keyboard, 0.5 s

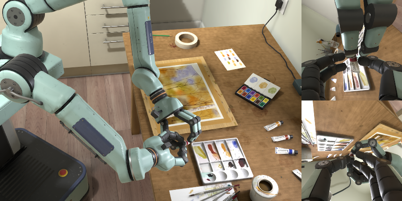R 138 941 700, 57 53 64, -61 -25 75, 8, tips 0 -14 176, 15 20 178, -15 13 178. L 170 957 723, 54 47 -70, -66 75 0, 30, tips 0 27 159, 15 -25 160, -15 -25 160. Camera 1077, 3 72 69, 100 -4 0

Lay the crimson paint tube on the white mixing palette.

R> d4 s4 k21 q20 l24 x8 L> d8 f7 k7 e7 j1
